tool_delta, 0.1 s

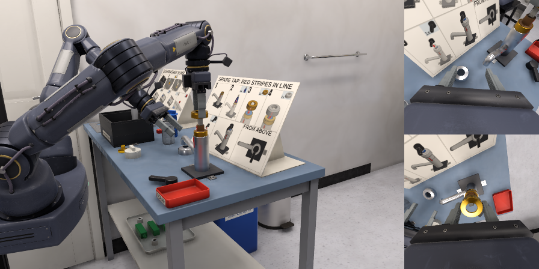R -15 186 942, 0 100 0, 24 0 -97, 49. L -107 281 1114, 73 65 -23, -30 0 -95, 68. Base. Camera 377, -1 26 97, 100 4 0

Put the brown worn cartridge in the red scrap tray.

R505511479500506499490 L541534492500500500487 B500500500
